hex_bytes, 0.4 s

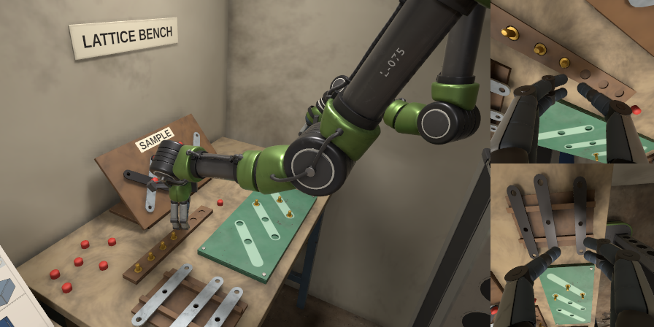R 274 494 1067, 1 100 0, 90 -1 -44, 34, tips 0 -26 145, 12 25 146, -12 25 146. L -141 566 708, 2 100 1, 5 -1 100, 14, tips 0 16 145, 12 -15 147, -12 -14 146. Base. Camera 613, 2 47 88, 100 -5 0

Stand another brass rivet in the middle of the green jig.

800800800800800800BA580080080080080080080080080085A7B684B800800800E36800800800800800800800800800800800800
